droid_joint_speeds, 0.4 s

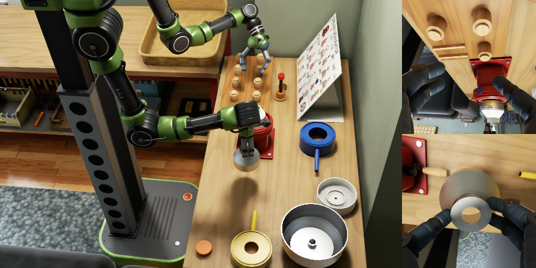R joints -5 4 102 41 -107 94, 486 -120 938, 1 -2 -100, 23 -97 2, 39, tips 0 -27 144, 12 29 146, -12 29 146. L joints 39 9 85 52 -91 142, 471 354 911, -15 -57 -81, 97 -26 0, 59, tips 0 39 145, 12 -37 147, -12 -38 147. Torso joints 735. Base. Camera 614 -1252 2190, -17 68 -72, 98 16 -9

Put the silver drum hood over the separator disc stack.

[-0.51, 0.34, 0.11, 0.06, -0.10, 0.58, 0.80, 0.000, 0.000, 0.000, 0.000, 0.000, 0.000, 0.000, 0.000, 0.000, 0.00, 0.00, 0.00, 0.00, 0.00, 0.00, 0.53, 0.000, 0.000, 0.000, 0.000, 0.000, 0.000, 0.000, 0.000, 0.000, 0.000, 0.000, 0.000, 0.000]
